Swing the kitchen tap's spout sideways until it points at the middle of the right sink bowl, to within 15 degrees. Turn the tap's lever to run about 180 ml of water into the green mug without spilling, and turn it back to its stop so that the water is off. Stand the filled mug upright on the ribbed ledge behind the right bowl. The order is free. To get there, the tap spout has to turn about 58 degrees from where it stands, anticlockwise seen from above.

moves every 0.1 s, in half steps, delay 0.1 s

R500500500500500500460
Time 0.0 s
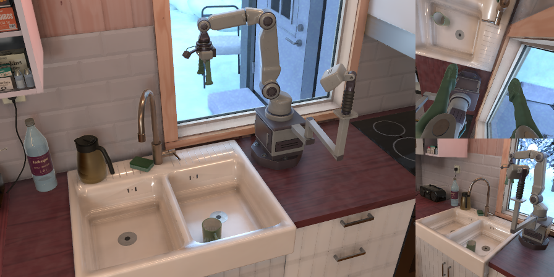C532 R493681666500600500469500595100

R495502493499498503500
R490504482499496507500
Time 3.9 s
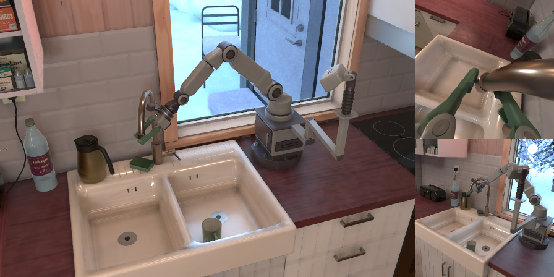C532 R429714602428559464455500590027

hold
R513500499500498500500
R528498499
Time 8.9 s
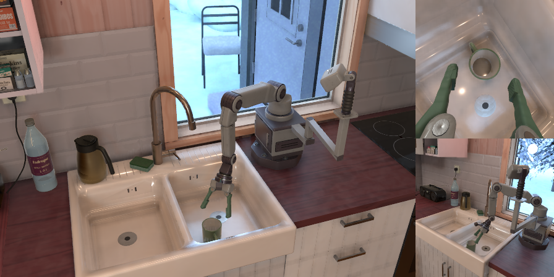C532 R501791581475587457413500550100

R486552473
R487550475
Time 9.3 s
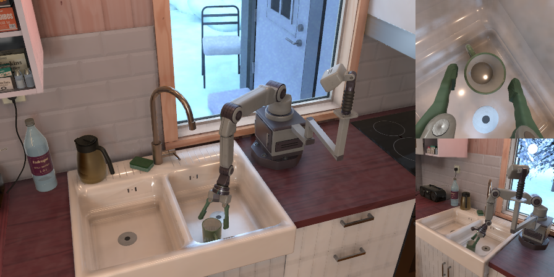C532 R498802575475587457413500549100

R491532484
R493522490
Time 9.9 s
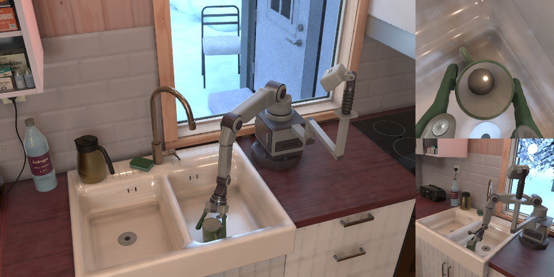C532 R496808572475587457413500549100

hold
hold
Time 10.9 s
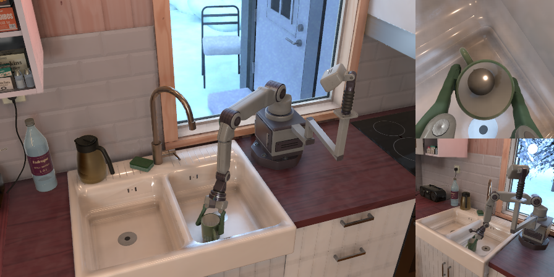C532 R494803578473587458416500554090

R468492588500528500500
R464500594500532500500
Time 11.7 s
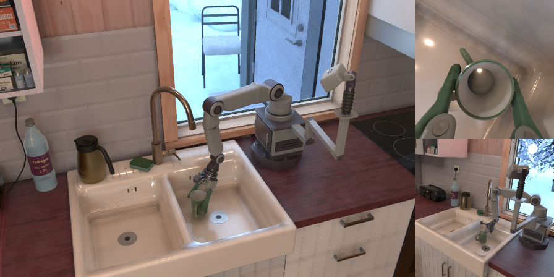C532 R480803616458587473447500585090

R489520531501510502500
R496522515500504500500
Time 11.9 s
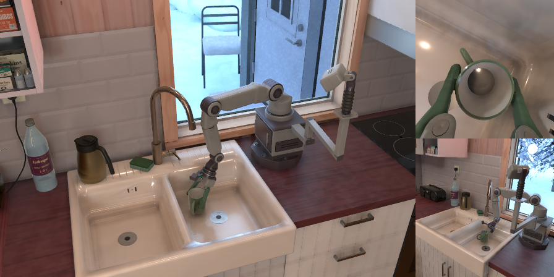C532 R479806620456586475450500587090

R497520508
hold
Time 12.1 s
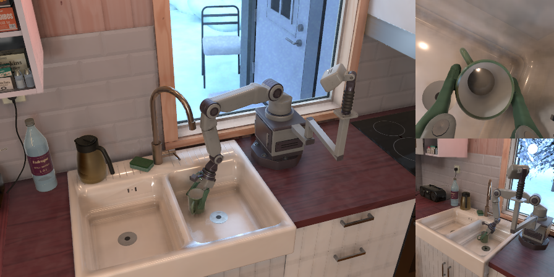C532 R478808620457587475451500587090

R500502500
hold
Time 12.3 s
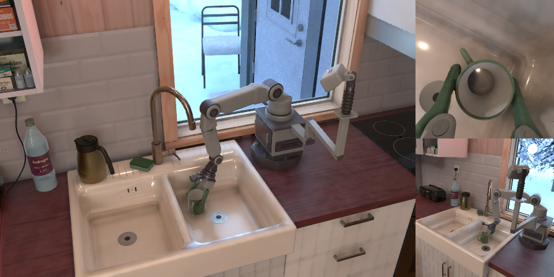C532 R478808621456587475451500587090

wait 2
R500502500500500500510
hold
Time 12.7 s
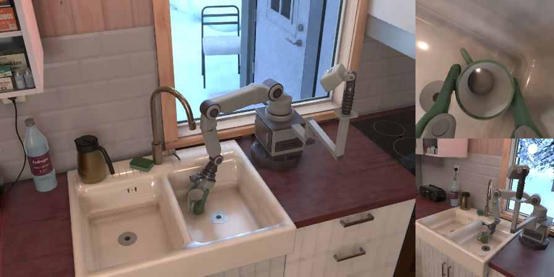C532 R478808620456586475451500587091

hold
hold
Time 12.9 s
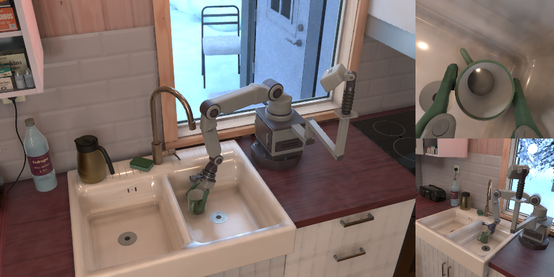C532 R478809620456586475451500587100

R500498500
R502488499
R503474501
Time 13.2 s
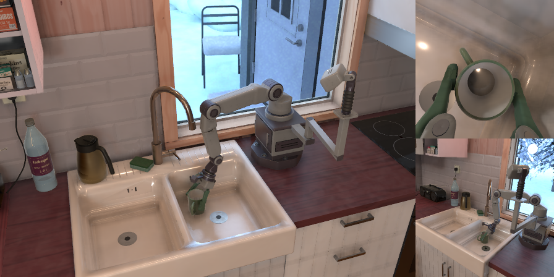C532 R478808620456586475451500587100

R503452501
R505432502503496501460
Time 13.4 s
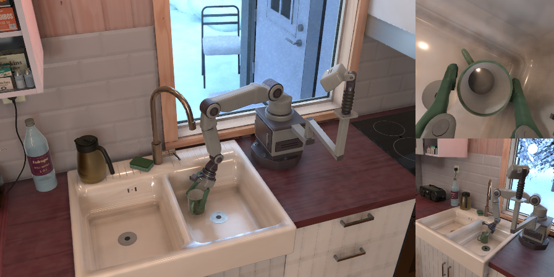C532 R479805621456587475451500587100

R509418507508486508460
R513410510510474513460
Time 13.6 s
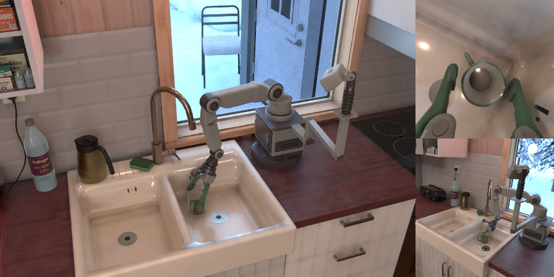C532 R480794621455586475447497585087

R516408513514464518460
R515410515518458523467
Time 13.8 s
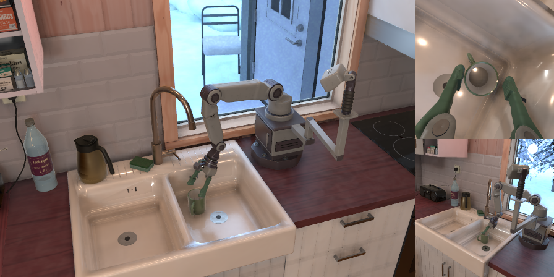C532 R481786622454585474440492580057

R513416521521456524500
R506424524524458525500
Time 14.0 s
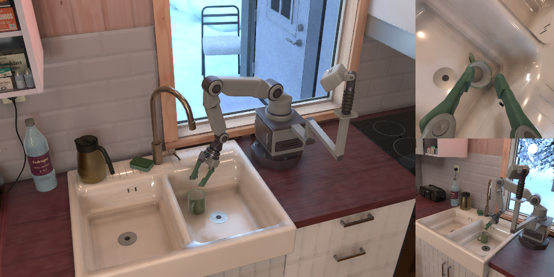C532 R483775625450582472427478565034

R495440528525458524500
R483454536529460522500
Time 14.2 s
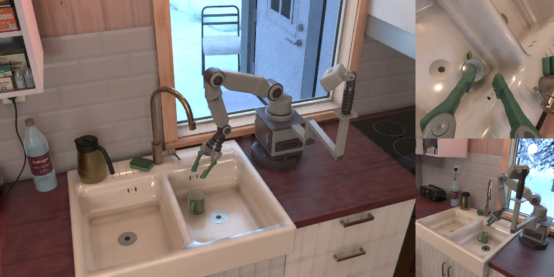C532 R483769627448581472422469555034

R472470542533462521500
R464480548535464520500
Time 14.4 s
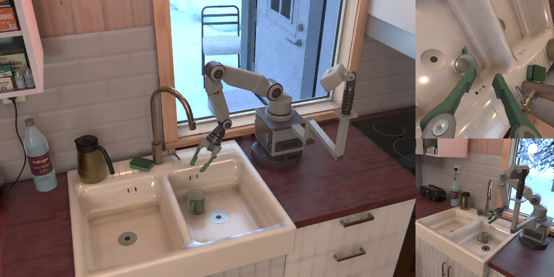C532 R481765631445579473418457539034

R460486550535464520500
R460486550536464519500
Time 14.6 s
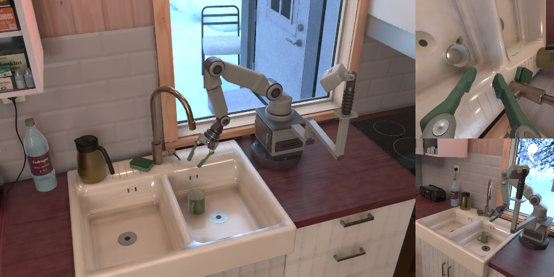C532 R477763636443579476418447522034

R461486547538466517500
R464488544534468514500
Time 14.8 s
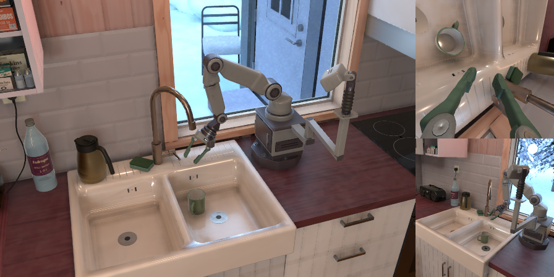C532 R473762641441578479420440503034

R472490536529474512500
R481492526521480508500
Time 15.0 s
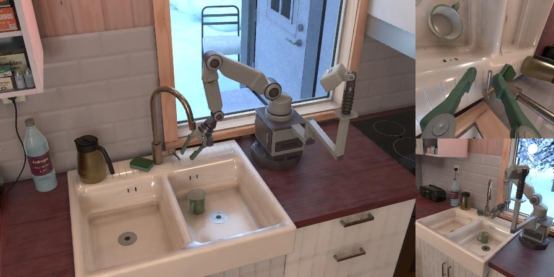C532 R469760646439577481424437487034

R488496514513488505500
R494498507
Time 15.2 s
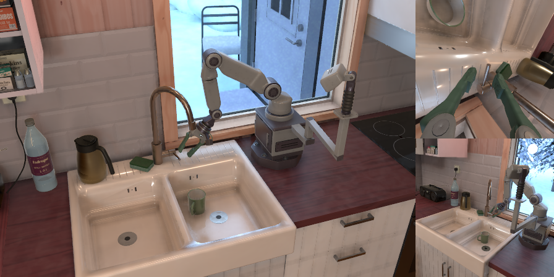C532 R467760648438577483427436477034

hold
hold
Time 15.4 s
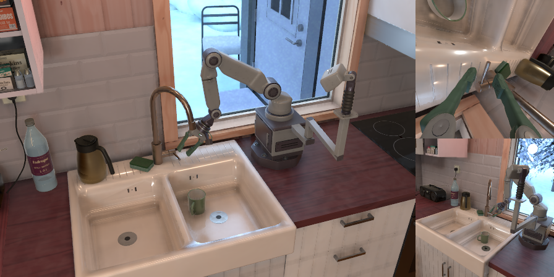C532 R467759649438577483427436476034

hold
R492510497
R482520494
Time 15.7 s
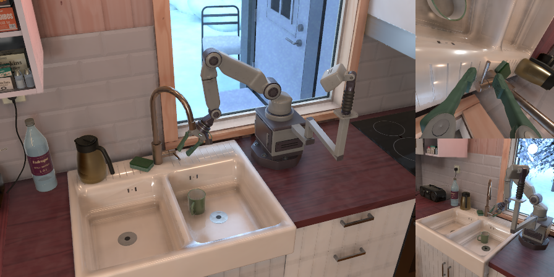C532 R467760649438577483427436476034

R473530494
R469534494
